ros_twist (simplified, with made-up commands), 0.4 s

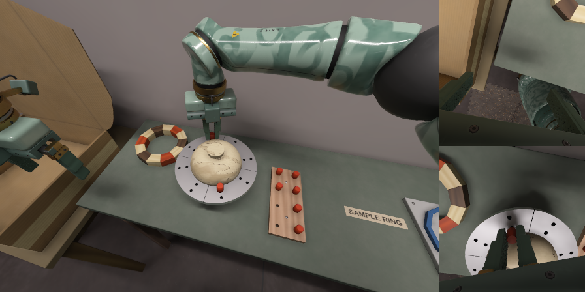R 559 80 112, -2 0 -100, 29 -96 0, 14. L 379 370 149, 0 0 -100, 0 -100 0, 110. Base. Camera 248 12 431, 65 10 -76, 15 -99 0

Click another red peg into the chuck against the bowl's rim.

right_twist: {linear: {x: -0.002, y: -0.001, z: -0.032}, angular: {x: 0.01, y: -0.02, z: -0.02}}
right_gripper: {position: 0.000}
left_twist: {linear: {x: 0.000, y: 0.000, z: 0.000}, angular: {x: 0.00, y: 0.00, z: 0.00}}
left_gripper: {position: 0.110}
cmd_vel: {linear: {x: 0.000, y: 0.000}, angular: {z: 0.000}}
